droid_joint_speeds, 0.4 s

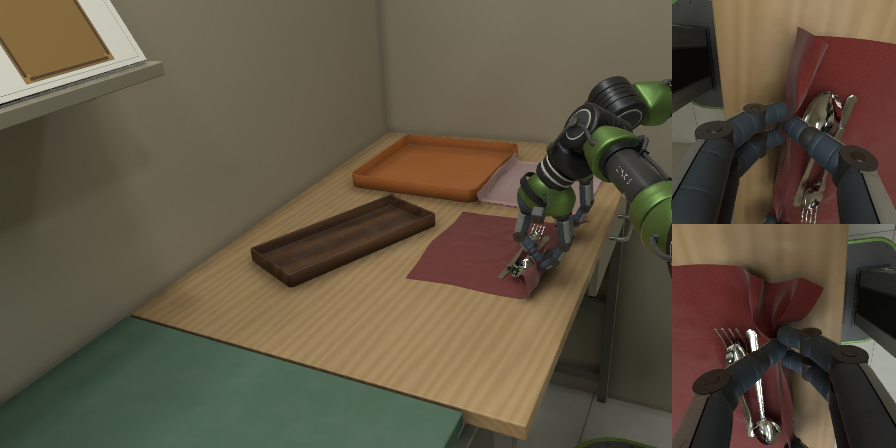R joints -43 -36 132 -29 -67 -132, 263 -115 45, 0 0 -100, -100 1 0, 0, tips 0 -7 146, 12 3 147, -12 4 147. L joints -57 -26 126 -33 -78 -123, 265 43 45, -1 0 -100, 100 -1 -1, 0, tips 0 7 145, 12 -5 146, -12 -3 146. Torso joints 656. Base. Camera 37 1024 593, 49 -76 -42, -86 -50 -10

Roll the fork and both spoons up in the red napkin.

[0.35, 0.30, -0.18, 0.21, 0.03, -0.40, 1.00, 0.000, 0.000, 0.000, 0.000, 0.000, 0.000, 0.000, 0.000, 0.000, 0.37, 0.23, -0.17, 0.16, 0.13, -0.35, 1.00, 0.000, 0.000, 0.000, 0.000, 0.000, 0.000, 0.000, 0.000, 0.000, 0.000, 0.000, 0.000, 0.000]
